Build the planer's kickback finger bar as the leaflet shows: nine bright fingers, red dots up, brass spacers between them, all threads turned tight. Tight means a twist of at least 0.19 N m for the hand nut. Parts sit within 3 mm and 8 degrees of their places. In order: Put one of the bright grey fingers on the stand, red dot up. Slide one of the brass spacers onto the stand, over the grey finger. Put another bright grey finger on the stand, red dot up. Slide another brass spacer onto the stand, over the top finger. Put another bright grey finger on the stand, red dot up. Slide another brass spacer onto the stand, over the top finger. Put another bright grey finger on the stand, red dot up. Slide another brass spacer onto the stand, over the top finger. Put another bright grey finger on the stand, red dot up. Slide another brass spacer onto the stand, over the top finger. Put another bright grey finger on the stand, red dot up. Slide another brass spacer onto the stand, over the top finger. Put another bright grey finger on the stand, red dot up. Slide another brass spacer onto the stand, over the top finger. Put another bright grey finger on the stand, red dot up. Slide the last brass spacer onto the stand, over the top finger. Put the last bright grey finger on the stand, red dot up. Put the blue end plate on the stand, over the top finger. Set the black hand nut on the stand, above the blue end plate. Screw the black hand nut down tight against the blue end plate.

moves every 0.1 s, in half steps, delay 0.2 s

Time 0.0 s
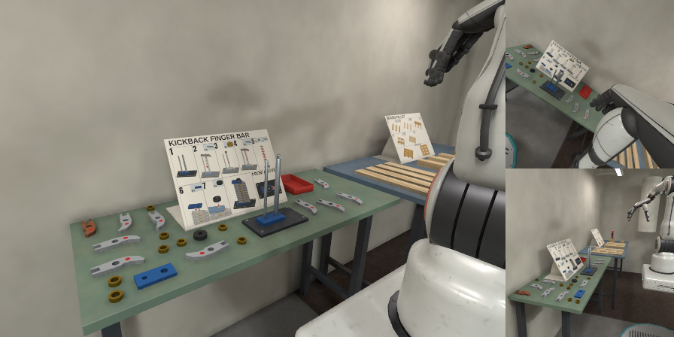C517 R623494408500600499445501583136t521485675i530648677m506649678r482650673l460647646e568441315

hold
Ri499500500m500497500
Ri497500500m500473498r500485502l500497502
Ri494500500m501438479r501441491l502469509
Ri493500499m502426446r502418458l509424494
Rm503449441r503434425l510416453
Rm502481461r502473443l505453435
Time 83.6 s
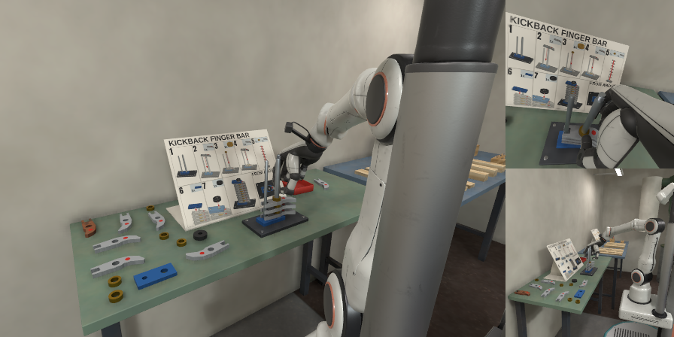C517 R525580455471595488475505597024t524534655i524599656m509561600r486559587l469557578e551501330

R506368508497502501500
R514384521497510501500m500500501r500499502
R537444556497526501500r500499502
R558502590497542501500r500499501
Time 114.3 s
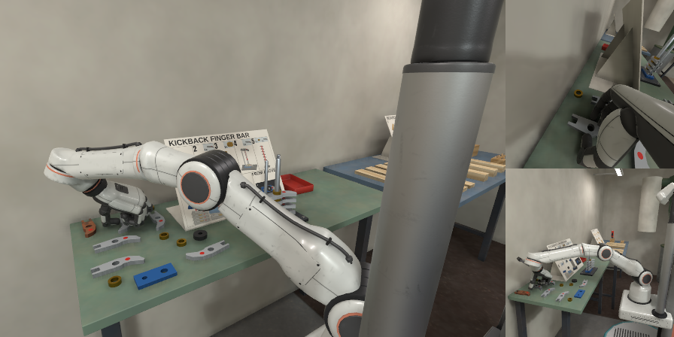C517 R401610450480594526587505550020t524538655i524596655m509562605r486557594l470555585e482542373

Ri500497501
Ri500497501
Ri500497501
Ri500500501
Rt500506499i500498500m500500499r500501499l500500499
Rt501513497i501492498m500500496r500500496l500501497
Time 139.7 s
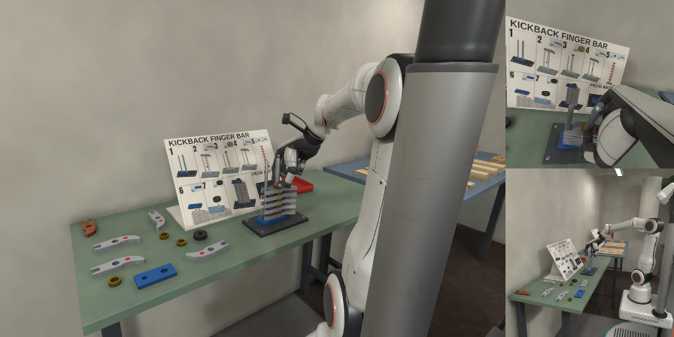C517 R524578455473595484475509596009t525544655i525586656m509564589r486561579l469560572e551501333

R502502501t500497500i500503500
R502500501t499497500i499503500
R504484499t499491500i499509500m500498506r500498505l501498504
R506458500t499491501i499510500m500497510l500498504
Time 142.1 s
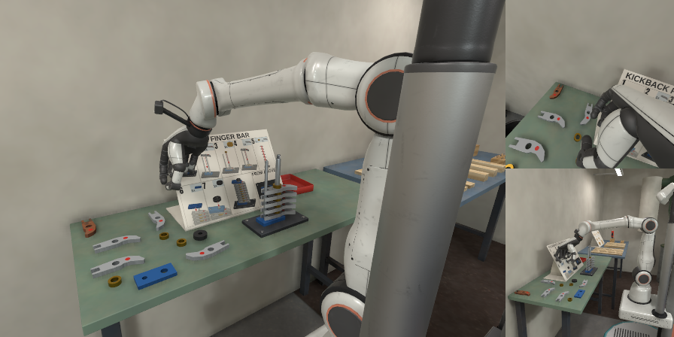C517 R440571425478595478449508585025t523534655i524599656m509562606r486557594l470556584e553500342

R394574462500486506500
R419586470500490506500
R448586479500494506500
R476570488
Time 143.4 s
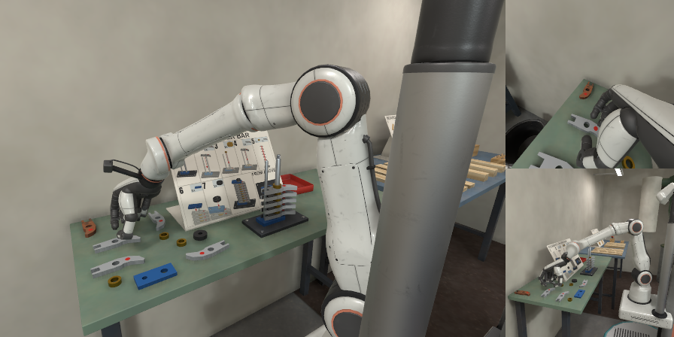C517 R411600415478594476438505578025t523534655i524599656m509562606r486557594l470556584e532503356

R479540512
R489542507
R497536503
R502524501
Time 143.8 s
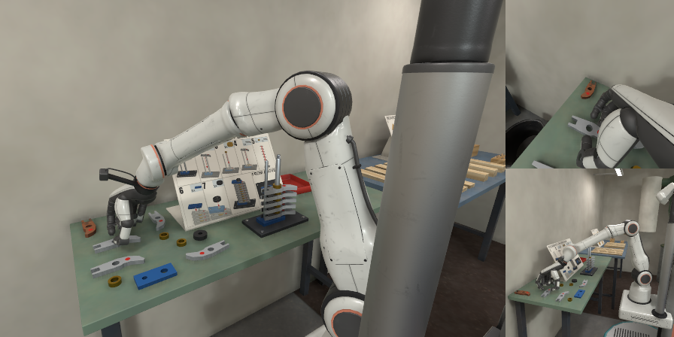C517 R407607417479595475437506577025t523534655i524599656m509562606r486557594l470556584e527505359

R504510499
R504506499500500500500
Ri499502502
hold
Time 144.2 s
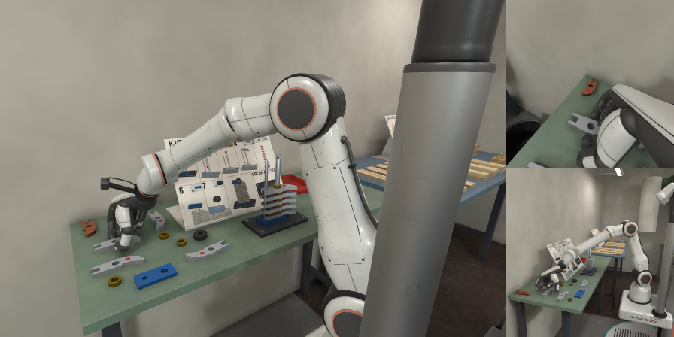C517 R406611417478594476437505578025t523534655i524598655m509562606r486557594l470556584e525506361

Rt500504500i499499502
Rt501506500i500497502
hold
Rt500503500i500496501
Rt500497500i500496501
Ri500496501
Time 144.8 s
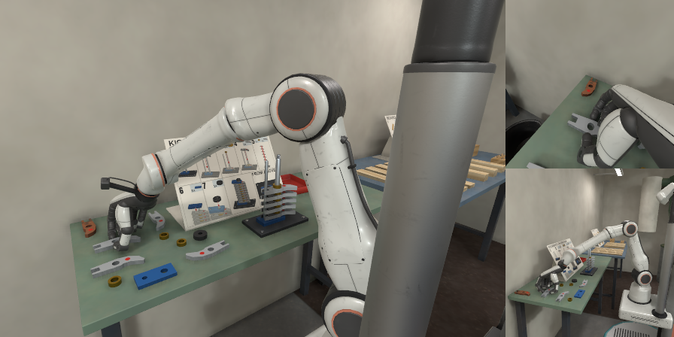C517 R406611418478595476437505578018t524539655i525595656m509562606r486557594l470556584e525506361

Rt500501499i500499500
Rt501510497i501493498m500500496r500500497l500500497
Rt501517494i502487494m500499495r500500496
Rt501517494i502485494m500500495r500500496l501501496
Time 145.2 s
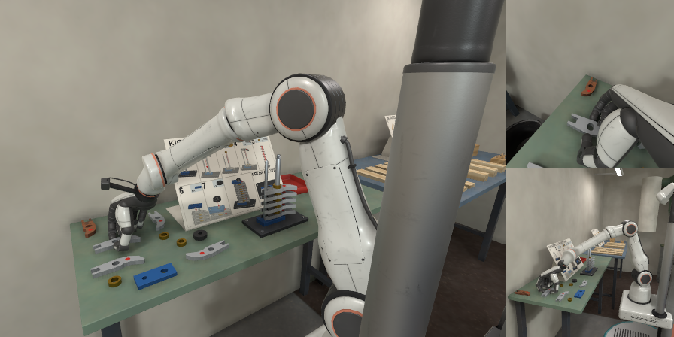C517 R406611418478594476437505578017t524538654i525591655m509562605r486557594l470556584e525506361

R503500497t502518494i503484494m500500495r500500496l501501496
R503490497m500500496r500500496
R503476497i503483493m500500496r500501496l500501497
R504454499t501514495i502485493m500500496r500501496l500501497
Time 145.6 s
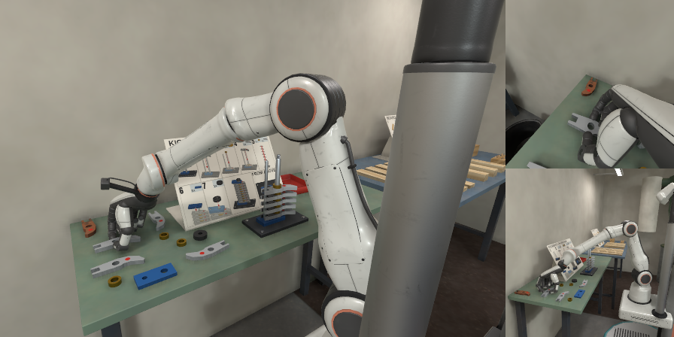C517 R406611417478595476437505578014t524541654i525591655m509562598r486557588l470557579e525506361

R512434502t501515494i502484492m500500496r500501496l500501497
R534416505t501516494i503483492m500500496r499501496l500501497
R559404506m500501496r499501497l500501497
R585404510500500500500r499502498l500501498
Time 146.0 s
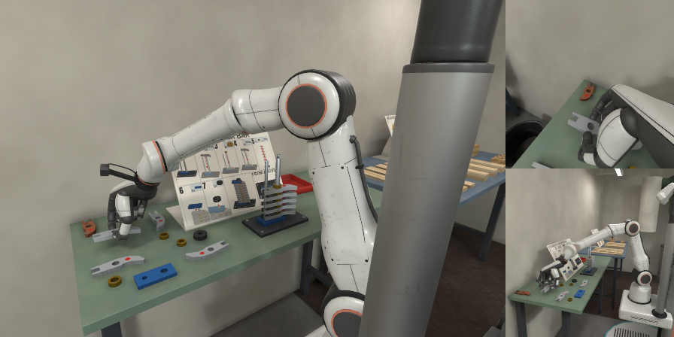C517 R408601417478594476437505578013t524541654i525591656m509562593r486558583l470558575e528504359

R604416510
R612422512499502497500m500501499r500502499
R613420513499502497500
R613422513
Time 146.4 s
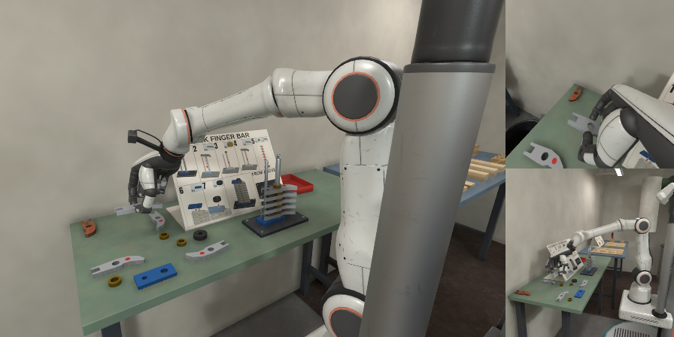C517 R427582420477594476438504578014t524541654i525591656m509563589r486560580l469559572e543501350

R615422513499500497500
R616420511499502497500
R612424512
R615424515499500496500
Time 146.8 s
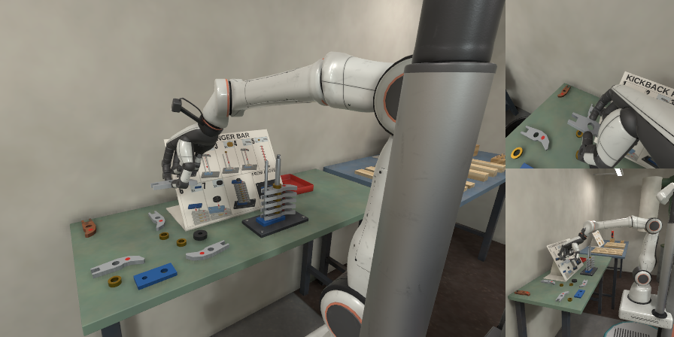C517 R451565423475594477440504580014t524541654i525591656m509564589r486561580l469559572e557500337

R613428521499500496500
R619432529499502496500
R619442535
R618452546
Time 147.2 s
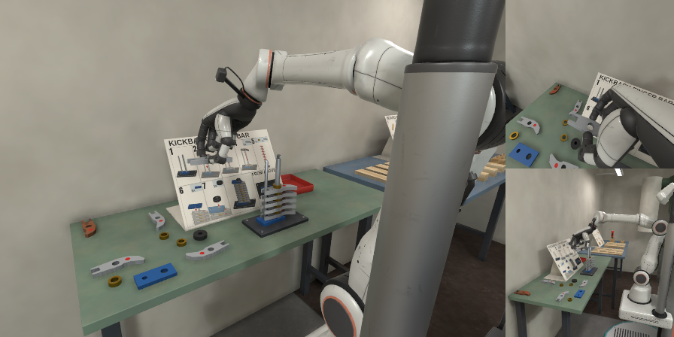C517 R476549426475594478441503581014t524541654i525591656m509564589r486561580l469559572e561502326

R617462556497502495500
R617478567
R612490575499502497500
R601504580
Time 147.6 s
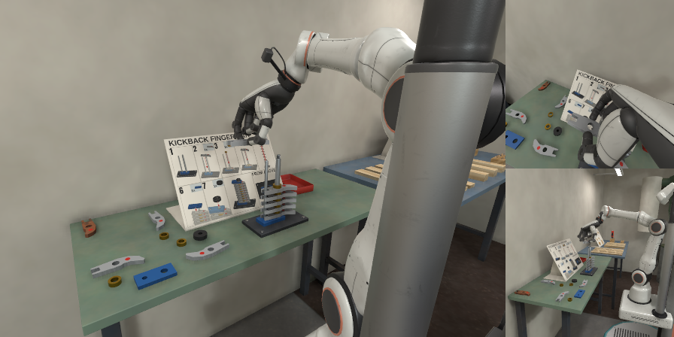C517 R501539437475594478443504582014t524541654i525591656m509564589r486561580l469559572e555502326

R586516580
R564520564
R539516542
R519506521501502498500
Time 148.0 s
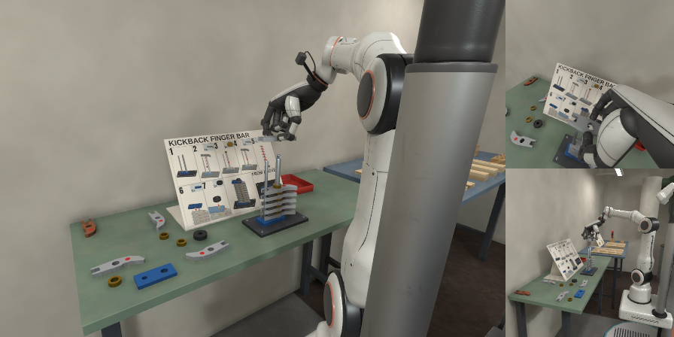C517 R521541453475594477443505582014t524541654i525591656m509564589r486561580l469559572e552500340

R506502506501502498500
hold
hold
hold
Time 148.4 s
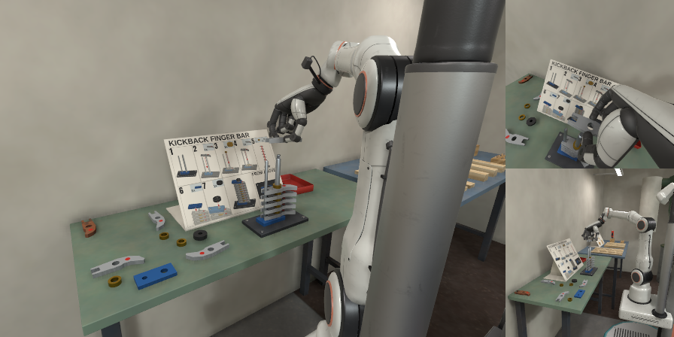C517 R525542457475594477444505583014t524541654i525591656m509564589r486561580l469559572e552500346

hold
R500498500
hold
R498498499
hold
R500498500
hold
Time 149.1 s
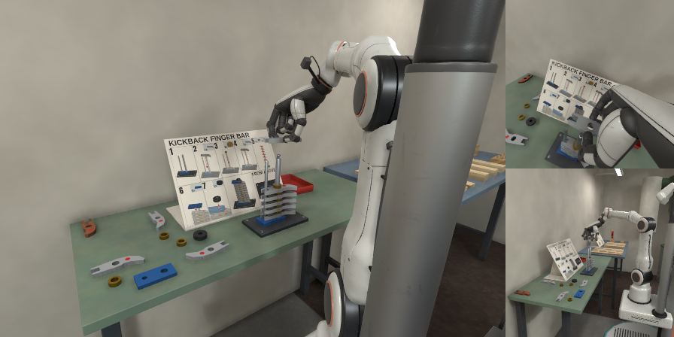C517 R524543457476594477444505583014t524541654i525591656m509564589r486561580l469559572e552500346

R500506494
R495520484503498499500
R491530481
R494532486
R498532493
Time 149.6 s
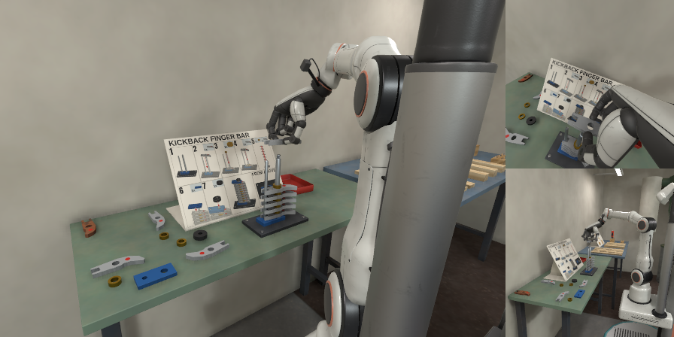C517 R524545456476595478444505582014t524541654i525591656m509564589r486561580l469559572e552500344

R501528498
R500524500i503482491
R500524500
R500524500
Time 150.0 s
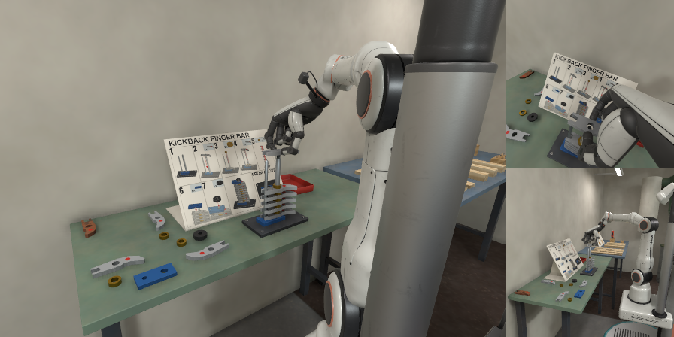C517 R523552454476595478443505582014t524541654i525591656m509564589r486561580l469559572e552500341

R503526499
R503536499
R500554500
R500566500
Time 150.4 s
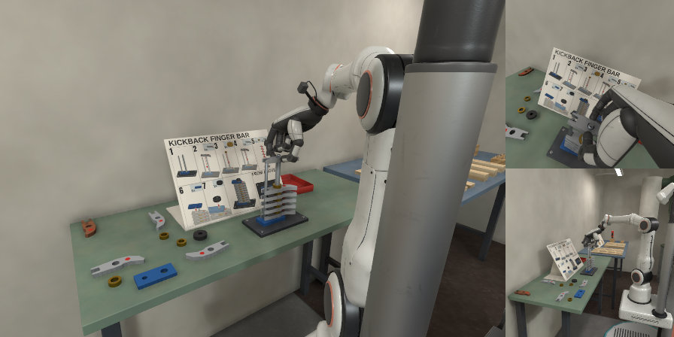C517 R523558454476595478443505582014t524541654i525591656m509564589r486561580l469559572e552500341

R502564501
R502552501
R502536501
R503520499
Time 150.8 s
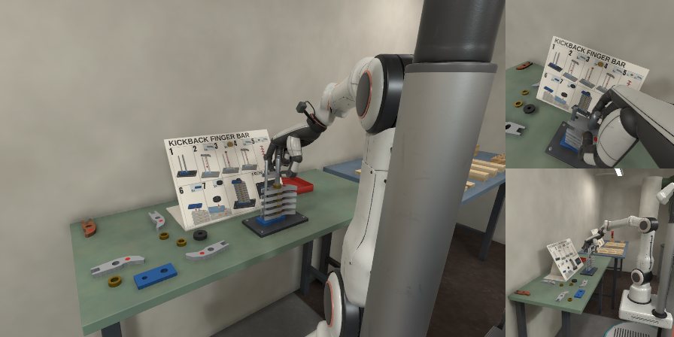C517 R523571454476595478443505582014t524541654i525591656m509564589r486561580l469559572e552500342

hold
hold
R502500501t501512496i503486494
Rt500504499i501495498
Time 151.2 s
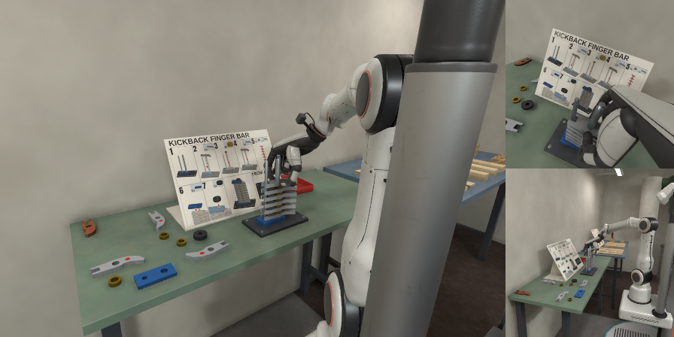C517 R523577454476595478443505582014t524541654i525591656m509564589r486561580l469559572e552500342

R502498501t500499500i500501500
R502498501
R504498501t499499500i499502500
R504492501t499498500i499502500
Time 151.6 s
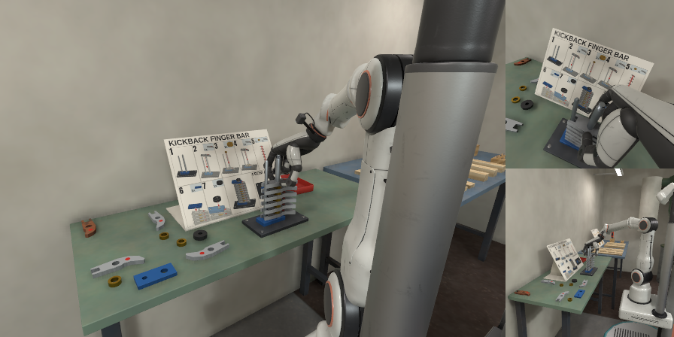C517 R523577454477595478443505582016t525540655i525591656m509564589r486561580l469559572e552500342

R503472503t499496501i499504500
R503446503t500497500m500499502r500499501l500499501
R504414499m500499508r500499502l501498505
R501384498t500500499i500501500m500499508r500497508l500498504
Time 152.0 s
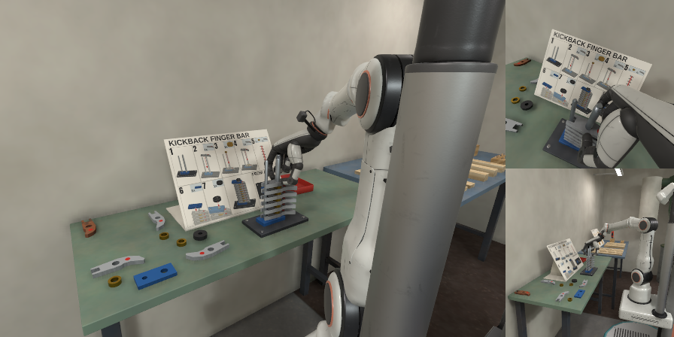C517 R524574455476595478443505582020t524537655i524595656m509564589r486561580l469559572e552500342

R490372491m500500509r500498506l501498508
R473380481498496499500m500500508
R439420455500490500500m500499507r500500503l500500504
R405466434500482500500l501500503
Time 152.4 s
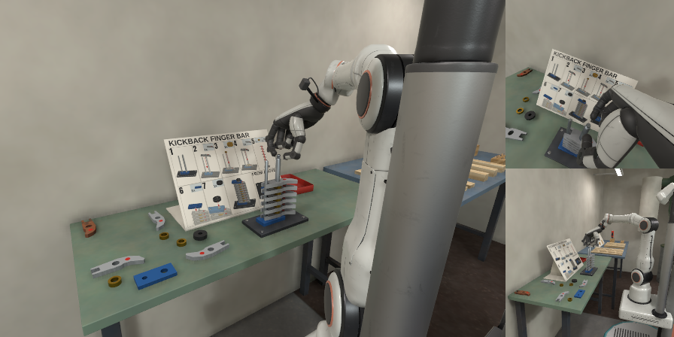C517 R523551455476595479444504582022t524536654i524597656m509562598r486558587l469556578e552500341

R389502421497472501500r500500503
R389524421497462501500r500500503
R390540423499452502500r500500503l500500501
R391546426499444502500
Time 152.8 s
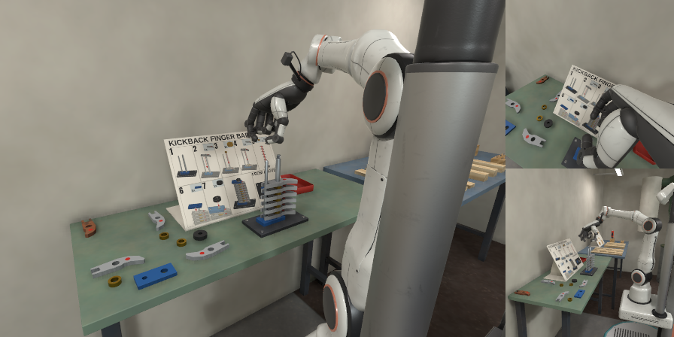C517 R506541442480595476434505575022t524536654i524597656m509561605r486558590l470556583e552500335

R393552428497440501500r500499502
R395558429497436503500
R395562427497432503500
R396564425499430504500
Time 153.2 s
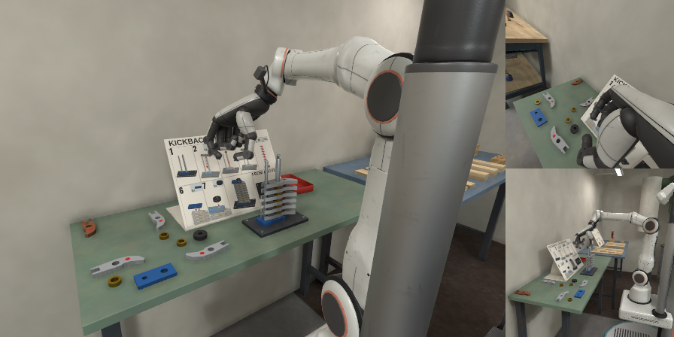C517 R483551426493595470410506543022t524536654i524597656m509561605r486557593l469556584e554500338

R394566424499428504500
R395566427499428504500
R397566428497430501500
R396566423497430501500
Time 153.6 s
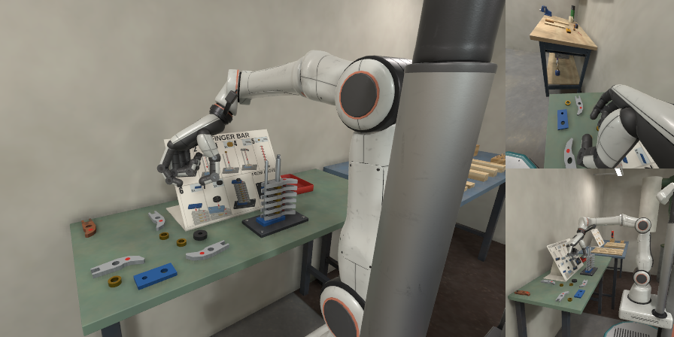C517 R461564410509595470401506491022t524536654i524597656m509561605r486557594l469556584e547500351

R396566423497430503500
R403566427499434504500
R419580439499444504500
R443590455497460503500
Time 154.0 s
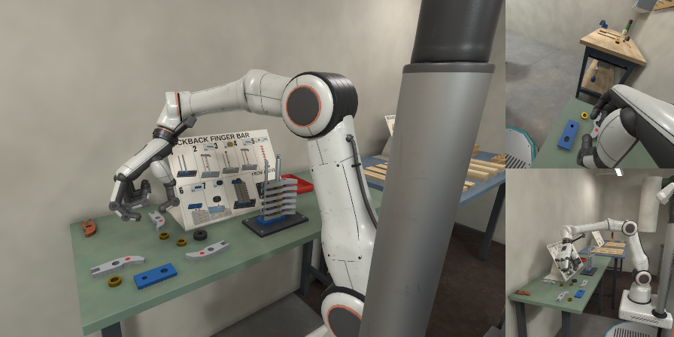C517 R440578394524595478419507442022t524536654i524597656m509561605r486557594l469556584e527506365

R474576477497480503500
R490556491
R501528498499500504500
hold
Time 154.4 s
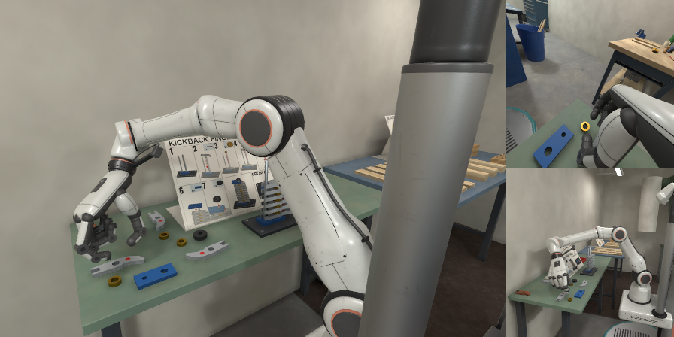C517 R427596385529595486442506419022t524536654i524597656m509561605r486557594l469556584e510515370

hold
hold
hold
hold
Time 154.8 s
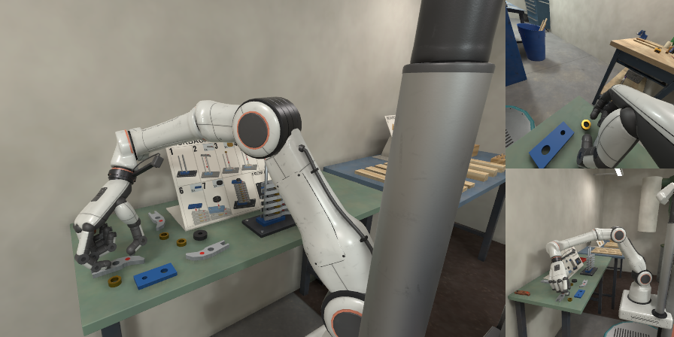C517 R427600385528595486442505419022t524536654i524597656m509561605r486557594l469556584e509515370

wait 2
R499512483
R494530467
R494542471
R499544485
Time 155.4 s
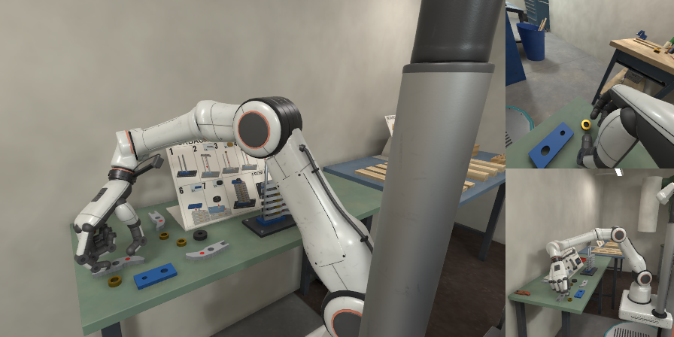C517 R426601383528595486442505419022t524536654i524597656m509561605r486557594l469556584e510515370

R501536496
R503524499
R503510499
R504506501
